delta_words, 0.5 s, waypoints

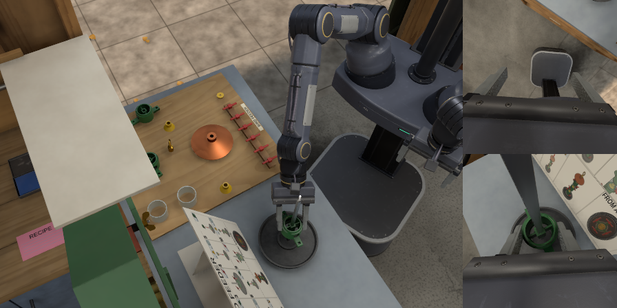R 167 1190 502, 2 76 -64, -100 0 -3, 57. L 475 1004 572, 0 100 0, -78 0 62, 110. Base. Camera 1306, 0 85 52, 100 0 0

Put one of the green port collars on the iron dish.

R down 60 close 10 L right 0 B500500500
